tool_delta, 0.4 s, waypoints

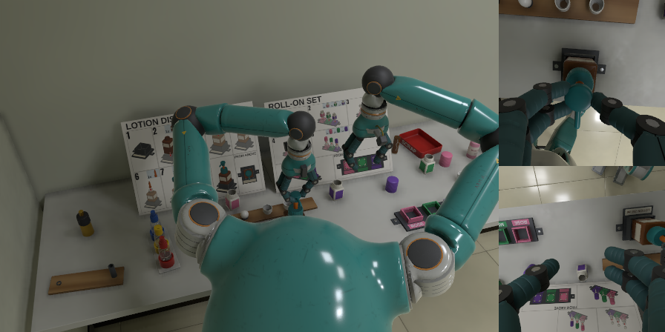R 279 771 967, 0 100 1, -98 0 -21, 48, tips 0 -33 145, 12 32 146, -12 32 146. L 102 869 951, 0 100 6, 96 -2 29, 18, tips 0 16 145, 12 -20 147, -12 -17 145. Base. Camera 1058, -2 63 78, 100 3 0

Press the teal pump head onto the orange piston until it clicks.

R499500500500500500501t500500500i500500500m500500500 L501499512501500500485t500462476i500535483m500528487 B500500500
